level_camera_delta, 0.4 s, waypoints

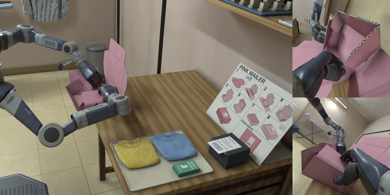R -170 733 1275, -26 78 58, -32 -63 71, 68, tips 15 6 125, 21 89 126, 4 90 125, -12 88 122, -27 90 109. L -235 761 1482, 49 84 25, -42 -2 91, 0, tips 17 -40 123, 21 -53 126, 4 -50 124, -12 -47 120, -28 -49 110. Base. Camera 1596, 3 49 87, 100 -5 0

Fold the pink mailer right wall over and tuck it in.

R498504501491497497499t500500500i500500500m500498501r500500500 L500500500500500500500t502465480i497528484m501505497r500501500l500500500 B500500500
